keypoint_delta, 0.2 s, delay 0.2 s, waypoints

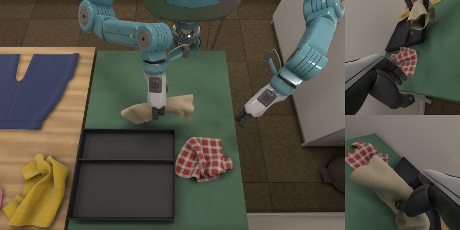R -33 587 265, 0 100 0, -6 0 -100, 0, tips 15 43 122, 21 56 124, 4 59 124. L 242 602 246, 0 100 0, 73 0 69, 36, tips 15 -22 124, 21 -72 126, 4 -72 126. Base. Camera 699, 1 93 38, 100 -1 0

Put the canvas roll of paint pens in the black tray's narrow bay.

R439500443497501504498501495t502510496i499493498m500499500 L500500500503500504496500498t500500500i500500500m500500500 B500500500
